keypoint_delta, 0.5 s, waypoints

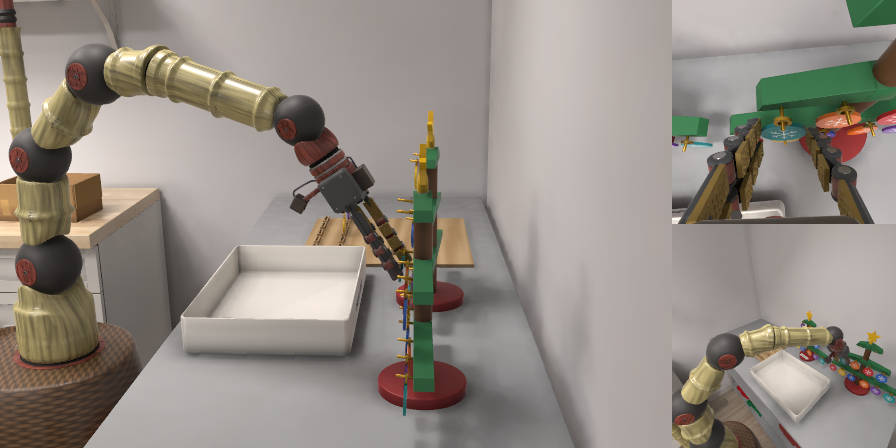R 85 391 1195, 53 84 -8, -15 0 -99, 47. Base. Camera 1410, -1 26 97, 100 3 0

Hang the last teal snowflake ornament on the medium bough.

R504501500500500496501500504
